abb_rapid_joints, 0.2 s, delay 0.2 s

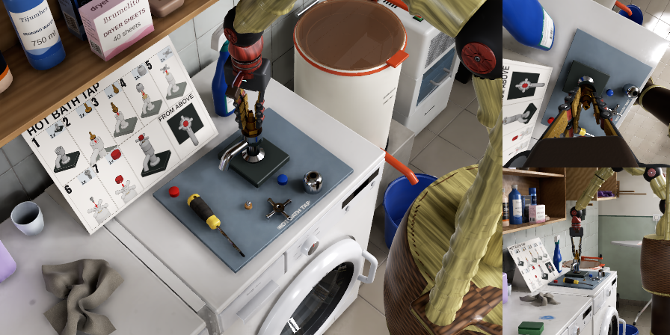R joints -16 29 33 81 0 36 66, 615 169 166, -1 0 -100, -77 -64 1, 23. Torso joints 416. Camera -269 647 1296, 54 -28 -79, -52 -85 -5
MoveAbsJ [-16.0,29.2,33.5,81.3,0.1,36.2,66.4], vmax, fine, tool0;
g_MoveTo 22.7;
Set_torso [415.9];

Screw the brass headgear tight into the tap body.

MoveAbsJ [-15.9,29.4,33.3,81.2,0.8,36.8,117.5], vmax, fine, tool0;
g_MoveTo 0.0;
